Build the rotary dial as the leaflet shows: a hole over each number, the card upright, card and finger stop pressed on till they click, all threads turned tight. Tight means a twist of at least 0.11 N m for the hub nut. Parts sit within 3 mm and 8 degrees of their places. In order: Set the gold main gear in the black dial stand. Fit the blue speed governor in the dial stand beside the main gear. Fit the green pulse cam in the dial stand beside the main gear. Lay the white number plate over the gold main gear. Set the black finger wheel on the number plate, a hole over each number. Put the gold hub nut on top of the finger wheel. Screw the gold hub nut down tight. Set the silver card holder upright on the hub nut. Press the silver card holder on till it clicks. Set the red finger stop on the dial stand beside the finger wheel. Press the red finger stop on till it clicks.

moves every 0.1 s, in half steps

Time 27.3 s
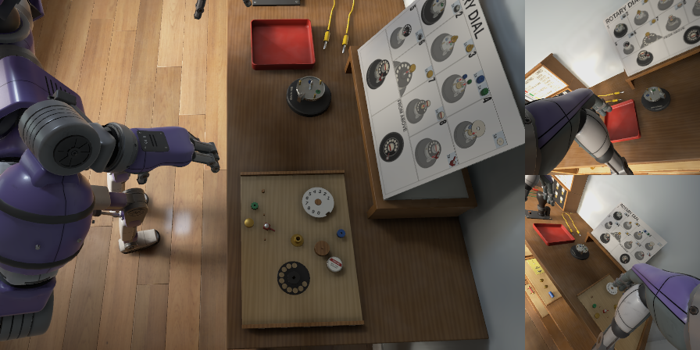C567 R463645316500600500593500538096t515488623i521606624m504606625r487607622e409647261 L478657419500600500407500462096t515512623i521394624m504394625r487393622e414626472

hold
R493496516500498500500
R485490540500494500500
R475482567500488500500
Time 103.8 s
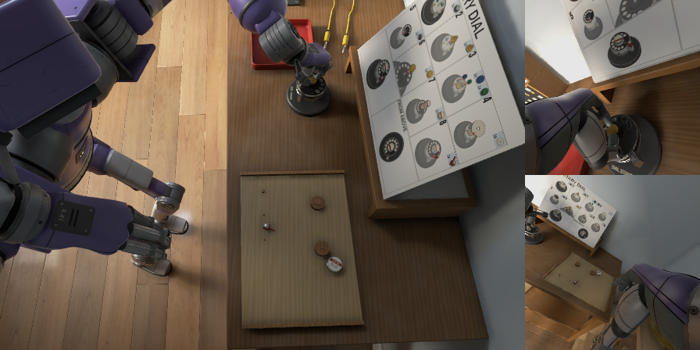C567 R449633283500600500600500495096t515488623i521606624m504606625r487607622e397622225 L533701403500600500417500444007t518469607i518438608m507456565r490458557e469641453

L502504500500602500500
L502504500500600500500m500499499r500499499
L502504500498596500500
L501504498499588502500
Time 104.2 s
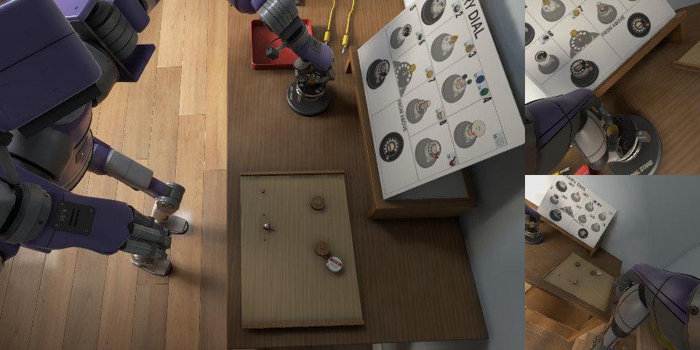C567 R449633283500600500600500495096t515488623i521606624m504606625r487607622e397622225 L534701403500600501403500526007t517469607i518438608m507455563r490457556e456646461

L501504498500582502500
L501504498498582500500
L501504498498582500500
L501504498499586502500
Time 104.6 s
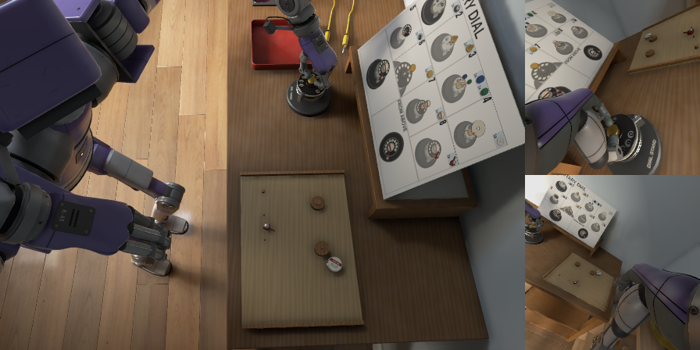C567 R449633283500600500600500495096t515488623i521606624m504606625r487607622e397622225 L534701402501600501437500578007t517469607i518438608m507455563r490457556e458646460

L501504498500592502500
L500504498499596502500e568486456
Re506504501 L499504496499602502500
L499504496500604502500e579490433
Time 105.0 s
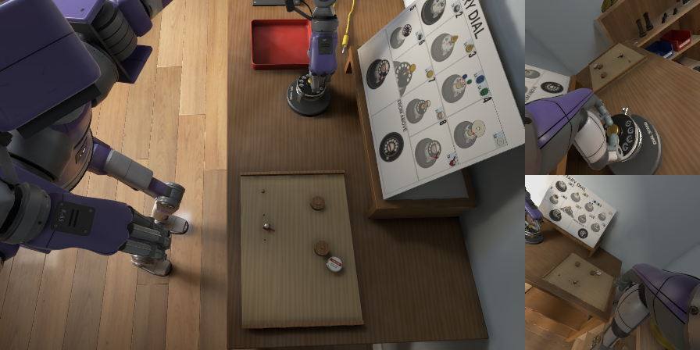C567 R449633283500600500600500495096t515488623i521606624m504606625r487607622e397622225 L534701402501600500504499600007t518469607i518438608m507455563r490457556e471644451

L497504497500606502500
L497504497500604502500
L497504497500604502500e565500417
L498504499500584502500
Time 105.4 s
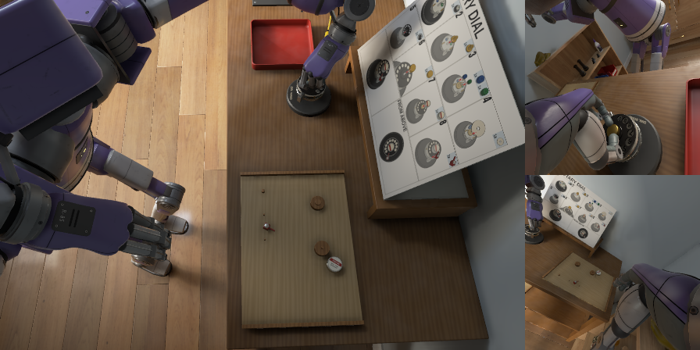C567 R449633283500600500600500495096t515488623i521606624m504606625r487607622e397622225 L534701401501600500574499567007t518469607i518438608m507455563r490457556e486643435

L498502499501544504500
hold
hold
hold
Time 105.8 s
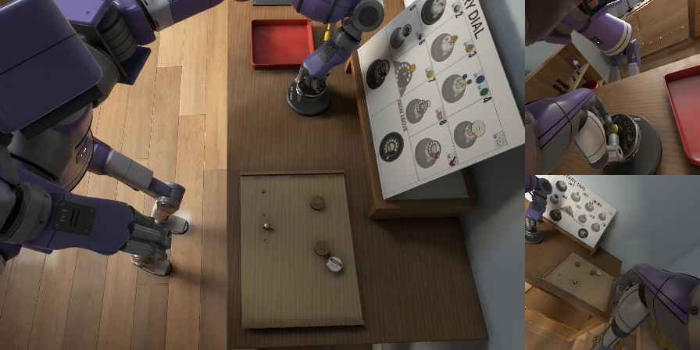C567 R449633283500600500600500495096t515488623i521606624m504606625r487607622e397622225 L534701401500600500586500552007t518469607i518438608m507455563r490457556e489643430

Lt501493497i501507497
Lt500499500i500501500
Lt500501500i500499500
Lt500502500i500498500
Lt500503500i500498500
Lt500503500i500497500
Lt500503500
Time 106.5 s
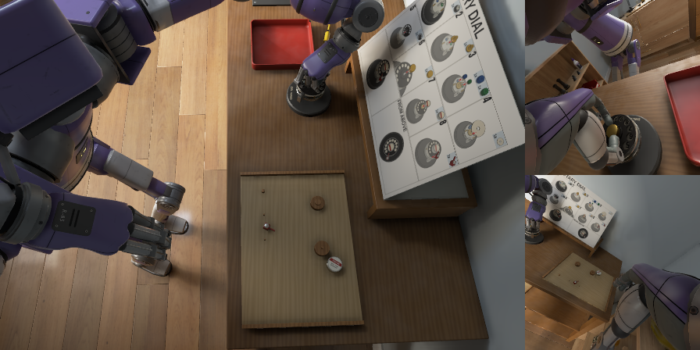C567 R449633283500600500600500495096t515488623i521606624m504606625r487607622e397622225 L534701401500600500586500552011t517472607i518436608m507455563r490457556e489643430

Lt500501500i500498500m500500501r500501501
L502500500500480500500t500499500m500501505r500502505
L502502501500440498500m500502507r501503506e470496546
L500502502500408498500i499500499m500501508r501502507
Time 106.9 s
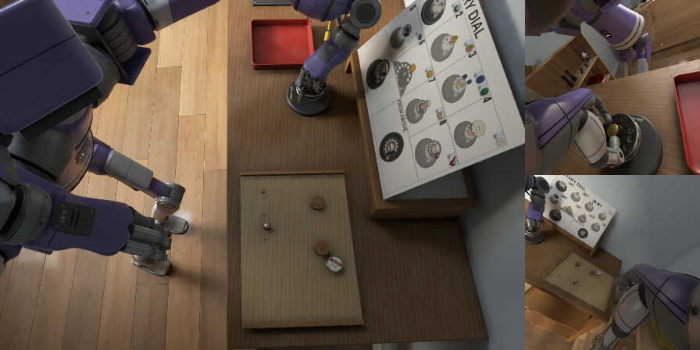C567 R449633283500600500600500495096t515488623i521606624m504606625r487607622e397622225 L534702401500600501573499568012t518473607i518434609m507456567r490459560e486643434

L500498502498396500500m500500506r500501505
L502496501498396500500r500500504e428500578
L502498501500394498500
L500500502500396498500m500500501
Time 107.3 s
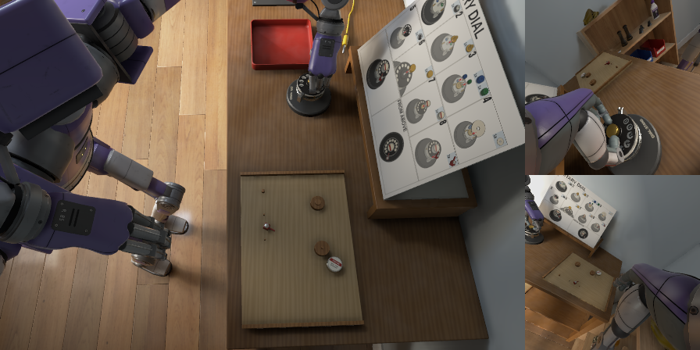C567 R449633283500600500600500495096t515488623i521606624m504606625r487607622e397622225 L534702402500600502504498600012t518472607i517434608m507457573r490460565e471643451

L499500504498398499500
L500498502498404499500
L500498500498410499500
L498498500498416499500
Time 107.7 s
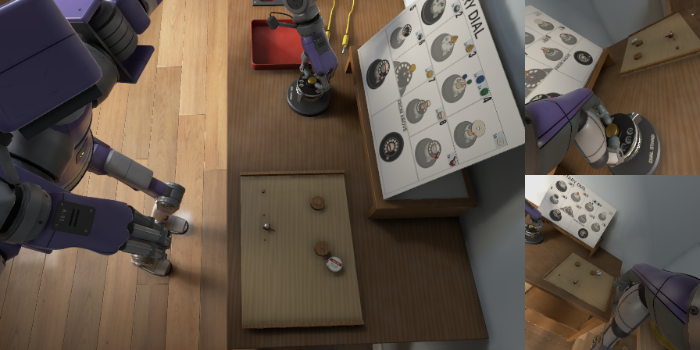C567 R449633283500600500600500495096t515488623i521606624m504606625r487607622e397622225 L534702402500600501436499577012t518472607i517434608m507457574r490460566e458646460

L499498502500418500500
L500500502500418500500
L500500502500414500500
L498500500500408500500e528488487
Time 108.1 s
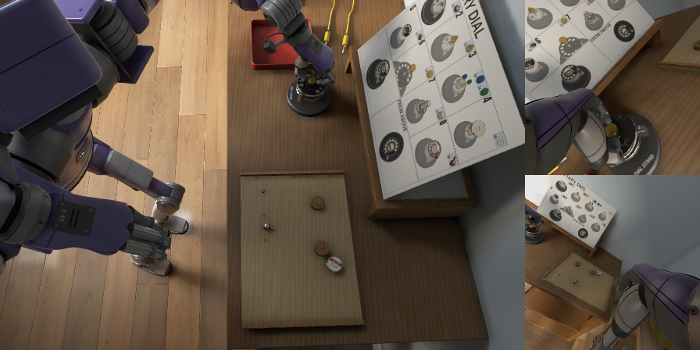C567 R449633283500600500600500495096t515488623i521606624m504606625r487607622e397622225 L534702403499600501403499525012t518472607i517434608m507457574r490460566e456647461

L500500500500400498500
Re498500500 L500500500500396498500e566470458
L498500500500396500500
L498496500502396500500
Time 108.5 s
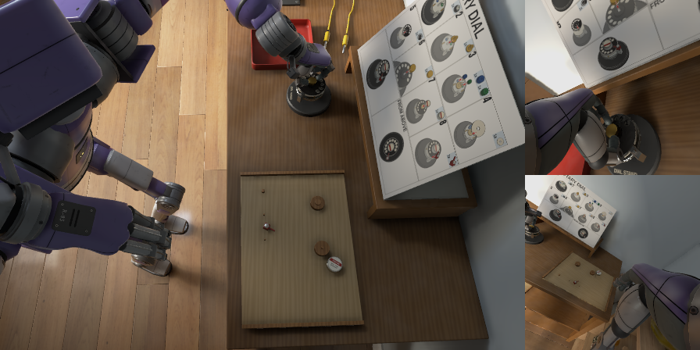C567 R449633283500600500600500495096t515488623i521606624m504606625r487607622e397622225 L533701403500600499413500450012t518472607i517434608m507457574r490460566e469642453

L498502499502398501500e576476429
L500502498500396502500
L500500498500396502500e559486427
L498500499500394502500
